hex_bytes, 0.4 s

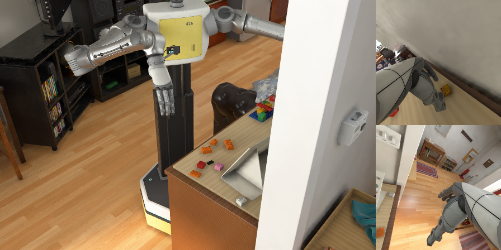R -92 731 1202, 0 100 0, 27 0 -96, 104, tips 9 -10 133, 25 112 135, 7 113 135, -11 113 131. L 684 1127 1520, 0 100 0, -91 0 -41, 20, tips 16 -25 122, 17 -76 123, 7 -47 80, -11 -44 71. Base. Camera 1187, -1 57 82, 100 2 0

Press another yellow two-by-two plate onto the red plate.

7FF8048028008008000008008008008008008008008008008008008007E67D196B81A8047E4CE2800800800800800800800800800800800800800800800
